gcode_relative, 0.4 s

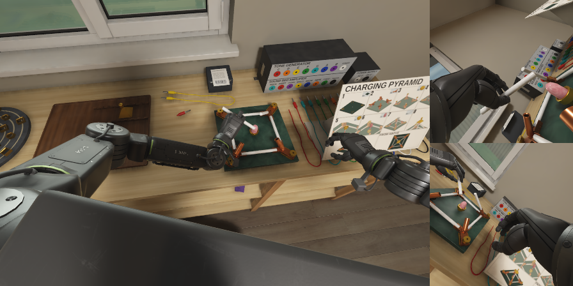R 453 -279 193, 31 14 -94, 86 39 34, 20, tips 12 23 104, 20 56 105, 6 55 105, -8 34 56, -18 33 50. L 552 16 139, 85 -5 -52, -46 38 -80, 8, tips 13 -28 105, 21 -48 106, 6 -49 105, -9 -35 48, -18 -35 44. Base. Head 12 60. Camera 119 13 695, 49 11 -87, 21 -98 0

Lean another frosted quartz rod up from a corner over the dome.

T1 G91 G1 X0.0 Y0.0 Z0.0 A0.0 B0.0 C0.0 S20.1
T2 G91 G1 X0.8 Y-72.6 Z-2.3 A13.5 B-5.9 C-7.3 S0.0
